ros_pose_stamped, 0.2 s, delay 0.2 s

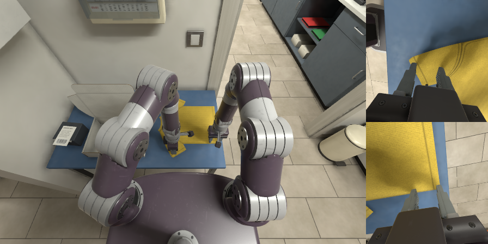R 387 -176 35, 0 0 -100, 0 -100 0, 40. L 340 48 36, 0 0 -100, 100 1 0, 44. Base. Head 0 58. Camera 12 -1 826, 53 0 -85, 0 -100 0
right_pose: {position: {x: 0.3867, y: -0.1762, z: 0.0346}, orientation: {x: 1.000, y: -0.001, z: 0.002, w: 0.000}}
right_gripper: {position: 0.0400}
left_pose: {position: {x: 0.3395, y: 0.0480, z: 0.0357}, orientation: {x: -0.705, y: -0.709, z: 0.001, w: 0.002}}
left_gripper: {position: 0.0440}
base: {forward: 0.0000, left: 0.0000, turn_left: 0.000}
head: {pan: 0.000, tilt: 1.012}

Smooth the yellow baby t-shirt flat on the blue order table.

right_pose: {position: {x: 0.3852, y: -0.1760, z: 0.0246}, orientation: {x: 1.000, y: -0.001, z: 0.003, w: 0.000}}
left_pose: {position: {x: 0.3381, y: 0.0483, z: 0.0247}, orientation: {x: -0.702, y: -0.712, z: 0.002, w: 0.002}}
base: {forward: -0.0001, left: 0.0002, turn_left: 0.000}
